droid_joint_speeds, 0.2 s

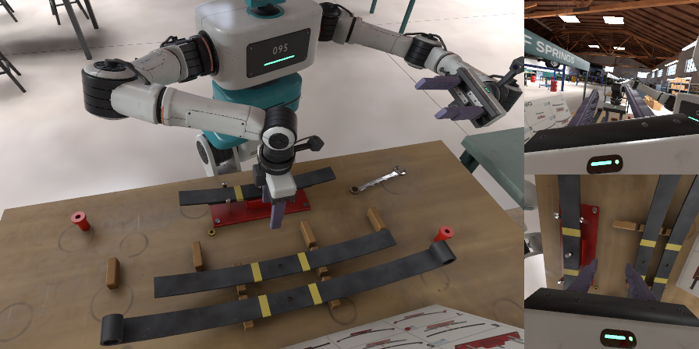R joints 118 44 -115 102 -71 82 -19, 455 -218 122, -1 0 -100, 95 -32 -1, 66. L joints 81 40 -71 65 0 73 -68, 546 82 391, -13 -96 25, -94 19 28, 62. Torso joints 344. Base. Camera 795 -484 743, -54 37 -75, 54 84 3

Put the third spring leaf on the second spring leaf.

[-0.28, -0.26, 0.01, -0.91, -0.01, 0.02, -0.62, 0.49, -0.01, 0.00, 0.00, 0.00, 0.00, 0.00, -0.01, 0.51, 0.005, 0.000, 0.000, 0.00]
